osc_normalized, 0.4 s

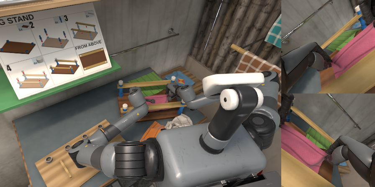R 587 -125 899, 24 2 -97, 97 5 24, 0, tips 16 42 123, 24 50 125, 6 49 126, -13 47 121. L 591 78 895, 23 -4 -97, -96 15 -23, 0, tips 15 -42 124, 24 -52 125, 6 -47 124, -13 -47 121. Base. Camera -156 283 1730, 67 -20 -71, -23 -97 7

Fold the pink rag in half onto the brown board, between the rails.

[0.043, -0.015, -0.047, -0.012, 0.018, 0.000, 1.00, 0.000, 0.000, 0.000, 0.000, 0.000, 0.000, 0.000, 0.000, 0.000, 0.000, 0.000, 0.000, 0.046, -0.009, -0.047, 0.002, 0.016, -0.002, 0.99, 0.000, 0.000, 0.000, 0.000, 0.000, 0.000, 0.000, 0.000, 0.000, 0.000, 0.000, 0.000, 0.000, 0.000, 0.000]
